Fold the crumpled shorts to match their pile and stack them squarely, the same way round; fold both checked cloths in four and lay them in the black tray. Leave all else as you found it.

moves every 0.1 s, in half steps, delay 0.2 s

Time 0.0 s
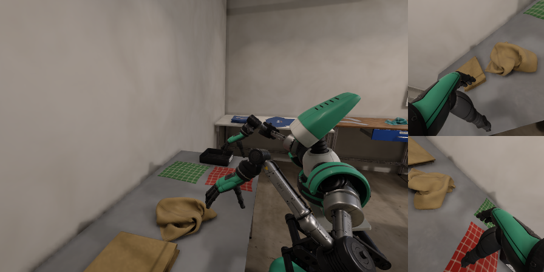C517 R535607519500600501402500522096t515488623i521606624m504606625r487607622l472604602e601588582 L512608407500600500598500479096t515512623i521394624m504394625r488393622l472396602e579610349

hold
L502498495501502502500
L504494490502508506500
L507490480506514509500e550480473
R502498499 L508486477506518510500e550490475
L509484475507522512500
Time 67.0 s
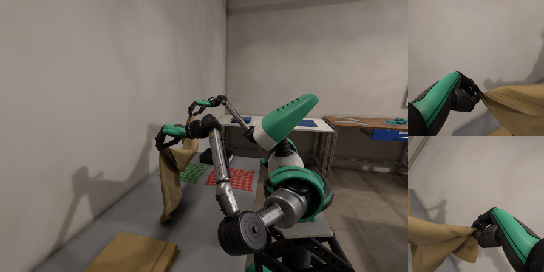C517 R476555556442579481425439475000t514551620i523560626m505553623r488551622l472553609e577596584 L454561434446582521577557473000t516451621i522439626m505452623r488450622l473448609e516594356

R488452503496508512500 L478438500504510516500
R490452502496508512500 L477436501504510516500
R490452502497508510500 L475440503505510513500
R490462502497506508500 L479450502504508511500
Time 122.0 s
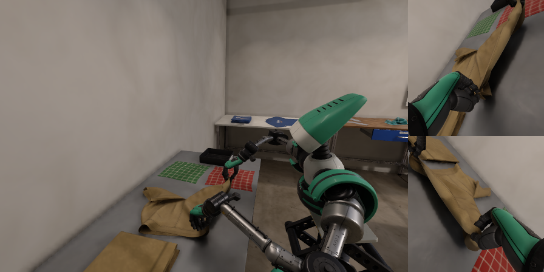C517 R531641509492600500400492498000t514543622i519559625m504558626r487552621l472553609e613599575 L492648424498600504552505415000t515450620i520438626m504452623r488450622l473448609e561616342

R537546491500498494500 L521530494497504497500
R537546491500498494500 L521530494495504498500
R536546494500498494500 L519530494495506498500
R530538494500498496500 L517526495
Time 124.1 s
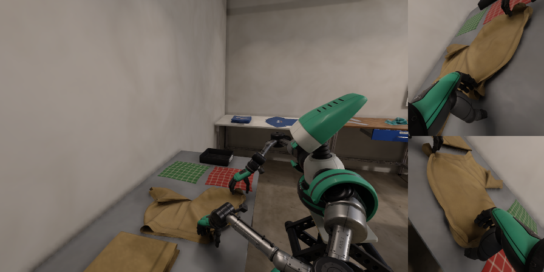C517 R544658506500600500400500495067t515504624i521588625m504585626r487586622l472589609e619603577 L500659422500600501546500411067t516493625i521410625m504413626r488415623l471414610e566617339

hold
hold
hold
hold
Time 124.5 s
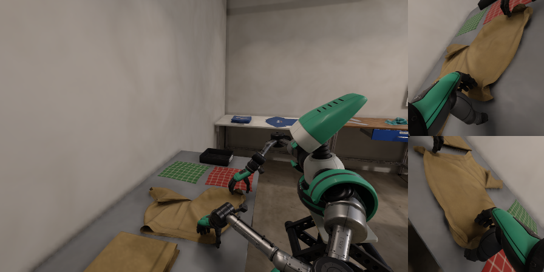C517 R544658506500600500400500495071t515504624i521589626m504590626r487589622l473588609e619603577 L500659422500600501546500411071t515496625i521411626m504411625r488410621l472408608e566617339

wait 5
R501482502 L500482496498498501500
R500460504 L498464490e501482493
R499432507 L496438484498496501500
R499416507 L493422483500492500500
R490406508500496500500 L490410487500484500500
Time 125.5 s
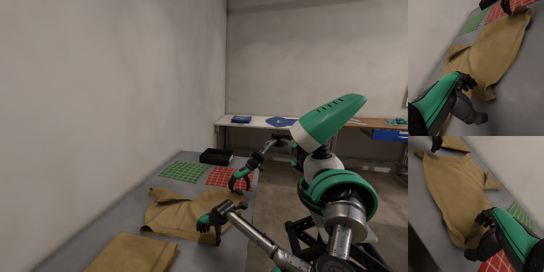C517 R544653507500600500400500495071t515504624i521589626m504590626r487589622l473588609e620602577 L499655421500600500547500412071t515496625i521411626m504410625r488410621l472409608e566615338

R480408508500492500500e490468496 L486410493500478500500
R464414508500490500500 L478414498500474500500
R454422510500490500500 L472422500500474500500
R456440509500492500500 L474438504500480500500
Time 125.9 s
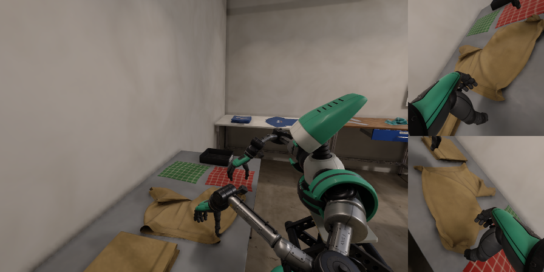C517 R541635508500600500400500492071t515504624i521589626m504590626r487589622l473588609e620598577 L497637419500600500557500418071t515496625i521411626m504410625r488410621l472409608e565611338

R464456508500494500500 L480454504498486501500
R480476504 L490476502498492501500
hold
hold
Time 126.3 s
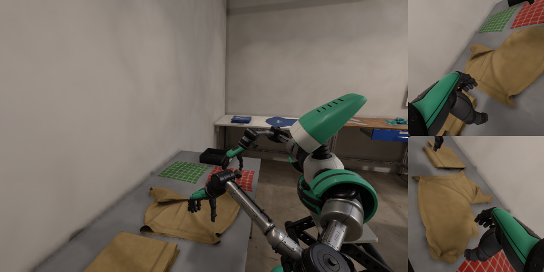C517 R533623510500600500401500487071t515504624i521589626m504590626r487590622l473588609e614594575 L492626419500600499567500426071t515496625i521411626m504410625r488410621l472409608e560609342

hold
L500500500
R503506503500498500500t500507501i500496500m500495500r500495500l499498500
R509516507500494500500l499498500
R518532512500486500500t500506500i500496500m500495500r500495500
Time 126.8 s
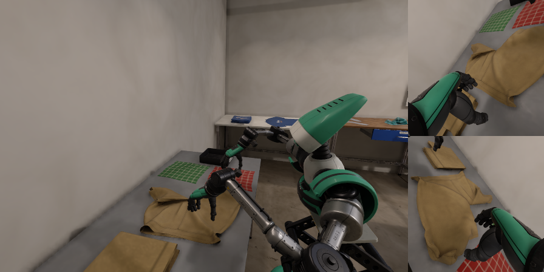C517 R533623510500600500401500487071t515504624i521589626m504590626r487590622l473588609e613593575 L492626419500600499568500427071t515496625i521411626m504410625r488410621l472409608e559609343

R526546516500480500500t500499500i500501500m500500499r500497500l499501499
R529556518500476500500t500506500i500496500m500498500l499502498
R526560517500476500500t500501500i500498500m500498500l499506498
R524562516500474500500t500504500i500498500m500499500l500502498
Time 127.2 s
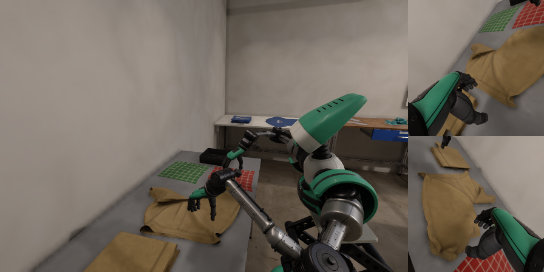C517 R536629512500600500402500478060t515510625i521585626m504585625r487584622l473583611e619596577 L492626419500600499568500427071t515496625i521411626m504410625r488410621l472409608e559609343

R520564511500474500500t501512498i500494499m500495499
R516568507500478500500t500499500i500499500m500499500l500498500
R512568502500484500500
R507568501500490500500
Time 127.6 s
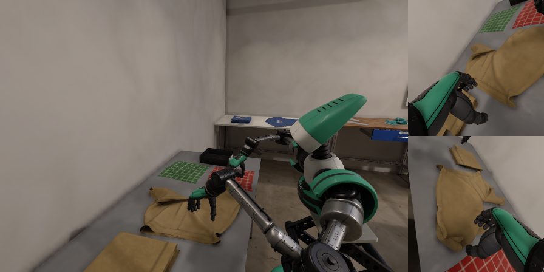C517 R540641515500600500408500461053t515515624i521582625m504583625r487583622l473585609e629600578 L492626419500600499568500427071t515496625i521411626m504410625r488410621l472409608e559609343

R504568500
R504562499
R504548499
R502530499
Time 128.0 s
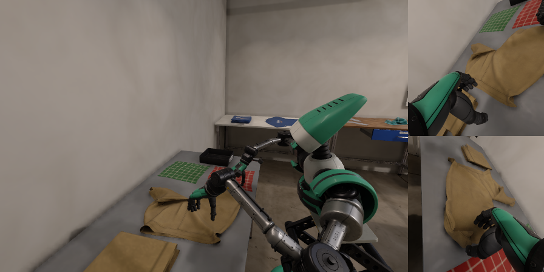C517 R542655516500600501411500454055t515512625i521582626m504582625r487583622l472585609e631602578 L492626419500600499568500427071t515496625i521411626m504410625r488410621l472409608e559609343

R500514500
hold
hold
hold
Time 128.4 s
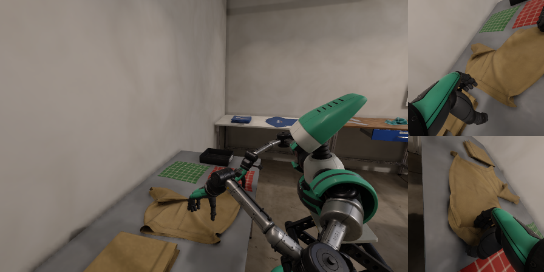C517 R542663515500600500411500454055t515512625i521582626m504582625r487583622l472585609e630604578 L492626419500600499568500427071t515496625i521411626m504410625r488410621l472409608e559609343

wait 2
Ri500499500m500499500r500499500l500499500
Rt500502500r500494500l500495500
Rt501511499i500494500m500497500l500494500
Rt500502500i500497500r500498500l500499500
Rt500506500i500496500m500497500r500496500l500497500
Rt500512498i500492499m500494499r500494500l500494500
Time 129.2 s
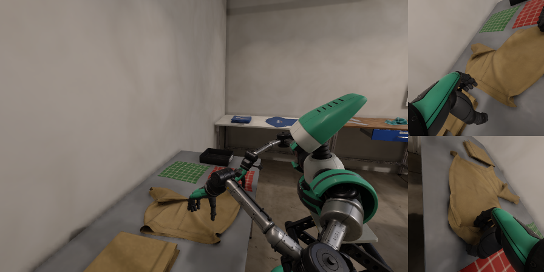C517 R542663515500600500411500454048t515517624i521579626m504580625r488578622l472580609e630604578 L492626419500600499568500427071t515496625i521411626m504410625r488410621l472409608e559609343

hold
Rt501513498i500492499m500494499r500494500l500494500
Rt501506499i500495499m500495500r500494500l500495500
Rm500495500r500494500l500495500
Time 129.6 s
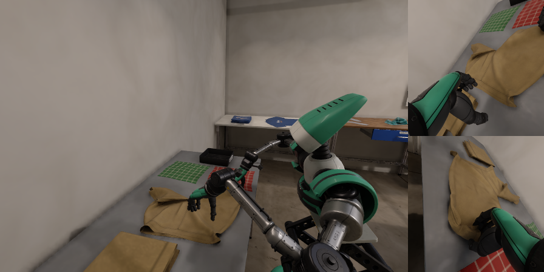C517 R542663515500600500411500454030t515528623i521571625m504574624r488573622l472574609e630604578 L492626419500600499568500427071t515496625i521411626m504410625r488410621l472409608e559609343

Rt500501500i500497500m500496500r500495500l500496500
Rt500507498i500494499m500495499r500496500l500496500
Rt500510497i500493499m500495499r500497500
Rt502519493i500488497m500493498r500497500l500497500
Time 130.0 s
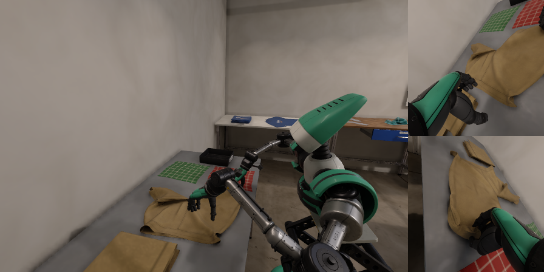C517 R542663515500600500411500454021t516532622i521567624m504569624r488567622l472569609e630604578 L492626419500600499568500427071t515496625i521411626m504410625r488410621l472409608e559609343

Rt502517493i500489497m500493498r500497500l500497500
Rt502516494i500490497m500493499r500496500l500497500
Rt501513494i499490497m500494499r500496500l500497500
Rt501514494i499489496m500494499l500497500
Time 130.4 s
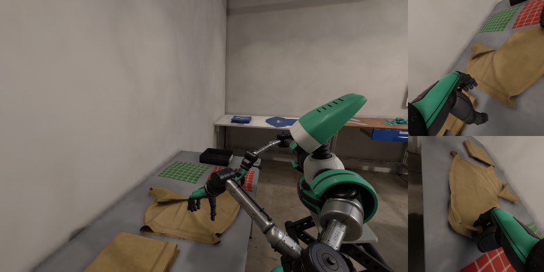C517 R542663515500600500411500454000t517545618i521559623m504562623r488563622l472565609e630604578 L492626419500600499568500427071t515496625i521411626m504410625r488410621l472409608e559609343

Rt502515493i499486495m500493498r500496500l500496500
hold
Rt502516493i500485495m501493498r500497500l501497500
Rt502517492i500484495m501493498r500498500
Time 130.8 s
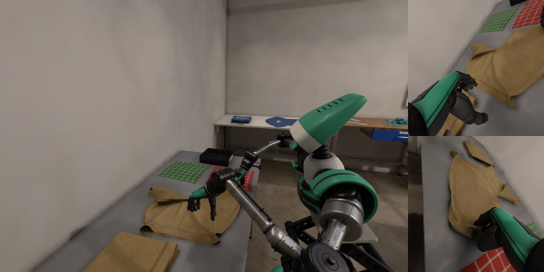C517 R542663515500600500411500454000t517546619i520560624m504560624r488559622l472561609e630604578 L492626419500600499568500427071t515496625i521411626m504410625r488410621l472409608e559609343

Rl500498500
Rt502518491i499483494m500492497r500498500l500498500
Rt502519491m500491497r500498500l500498500
Ri499482493r500498500l500498500
Rt502520490m501491497r500498500l500498500
hold
Ri497481493m501490496
Rt501521490r500499500l500499500
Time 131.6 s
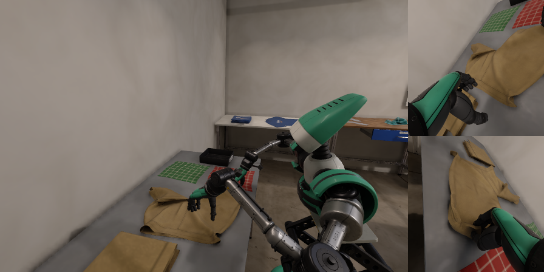C517 R542663515500600500411500454000t518545620i523559625m504558625r488554622l472556609e630604578 L492626419500600499568500427071t515496625i521411626m504410625r488410621l472409608e559609343

R501496502t501521489
R503492503t502522489i500480492m500490496r500498500l500499500
R507484506500502500500l500499500
R510476509498504501500l500499500
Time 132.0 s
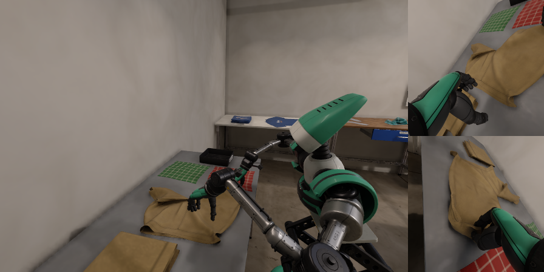C517 R542662516500600500411500454000t516545621i519559626m504557625r488553622l472555609e630604578 L492626419500600499568500427071t515496625i521411626m504410625r488410621l472409608e559609343

R513470512498506501500t502523488l500499500
R519472514500508500500i497479492
R521478515500508500500m501489495
R525488518500508500500r500499500l500499500
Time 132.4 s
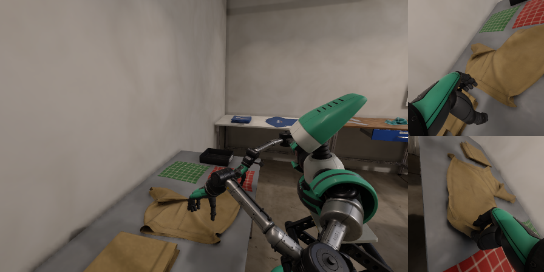C517 R544658517500600500410500457000t518545621i522559626m504557626r488551622l472554609e634603578 L492626419500600499568500427071t515496625i521411626m504410625r488410621l472409608e559609343

R528498521500508500500t503524488i501479491
R530508520499508498500
R529514518499506498500
R528520517500506500500
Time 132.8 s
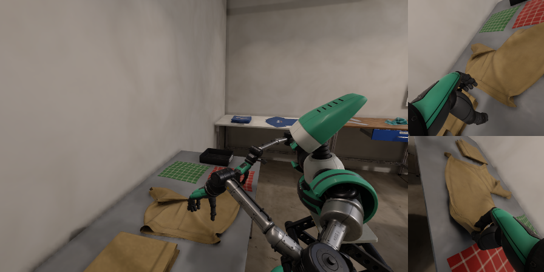C517 R549656521500600500408499462000t516545621i518559626m505556626r488551622l472553609e642601577 L492626419500600499568500427071t515496625i521411626m504410625r488410621l472409608e559609343

R525520514
R520518511502504499500m500489495e525504497
R514512507
R506506504i501478491
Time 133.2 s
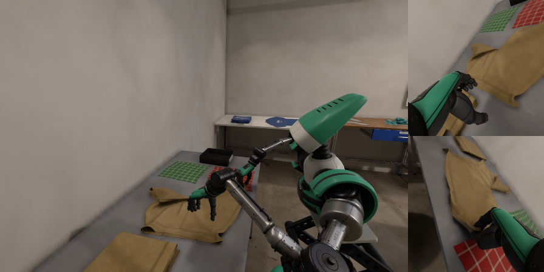C517 R555660524500600499406499465000t516545621i518559626m505557626r488550622l472552609e649600576 L492626419500600499568500427071t515496625i521411626m504410625r488410621l472409608e559609343

Rt503524487l500499500
Rr500499500
hold
hold
Rt503522489i504479492m501491496r500501500l500501500
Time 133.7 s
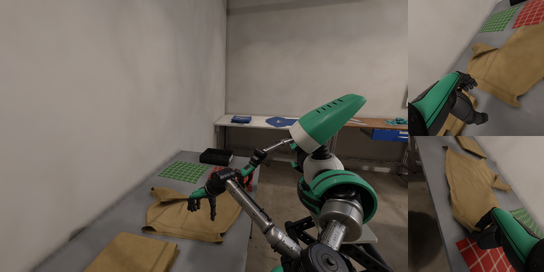C517 R556661525500600500406500466000t516545621i516559626m504556626r488550622l472552609e651601575 L492625419500600499568500427071t515496625i521411626m504410625r488410621l472409608e559609343

Rt501506497i505492497m500502499r499512501l498510502
Rt499479503i504513500m500514500r499524502l498523502
Rt498465503i503519500m500525500r499532500l501530500
Rt497462502i501527499m500522499r501524499l502524498
Rt499478500i501517499m500515499r501513498
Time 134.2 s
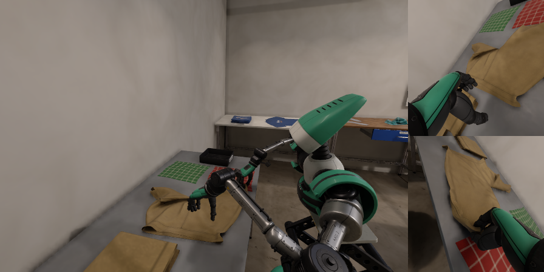C517 R556661525500600500406500466011t517538623i520563626m504564626r486566623l470567612e651601575 L492626419500600499568500427071t515496625i521411626m504410625r488410621l472409608e559609343

Ri500508499m500507499r501505499l501506499
Rt500499500i500501500m500503500
Rt500501500
hold
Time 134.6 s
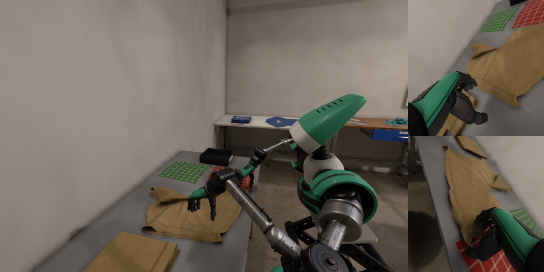C517 R556661525500600500406500466061t515508624i521585625m504584625r487585622l472586609e651601575 L492626419500600499568500427071t515496625i521411626m504410625r488410621l472409608e559609343

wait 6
R500484506498496501500
R498464512498490501500
R492440518500482500500
R487426516500480500500
R475418512500486500500
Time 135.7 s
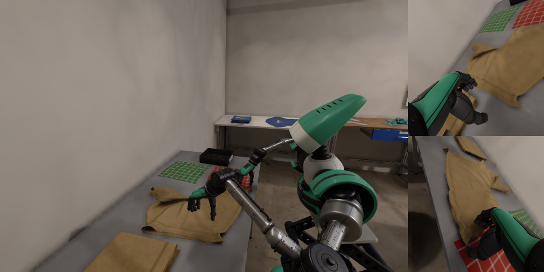C517 R556658526500600499407500463060t515509624i521584625m504584625r488585622l472587609e652600575 L492626419500600499568500427071t515496625i521411626m504410625r488410621l472409608e559609343

R465418503
R451424496500498500500
R443432493
R435440489
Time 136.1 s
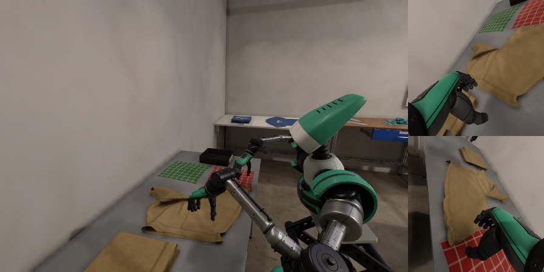C517 R551642529500600500411500454060t515509624i521584625m504584625r488585622l472587609e648600576 L492625419500600499568500427071t515496625i521411626m504410625r488410621l472409608e559609343

R431446485e412484505
R426454478
R426460478
R437472478
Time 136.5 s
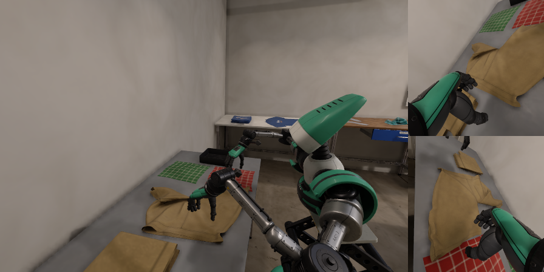C517 R539630526500600499411500454060t515509624i521584625m504584625r488585622l472587609e632599578 L492626419500600499568500427071t515496625i521411626m504410625r488410621l472409608e559609343

R453480485
R475490491
hold
hold
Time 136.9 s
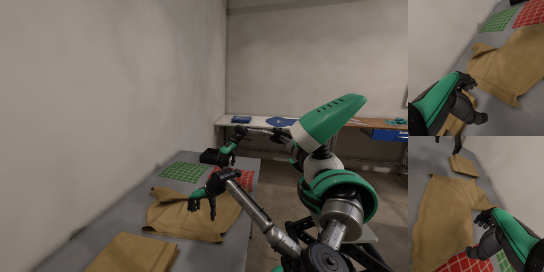C517 R526624522500600500411500454060t515509624i521584625m504584625r488585622l472587609e617596576 L492626419500600499568500427071t515496625i521411626m504410625r488410621l472409608e559609343

hold
hold
B501500500
B506500500
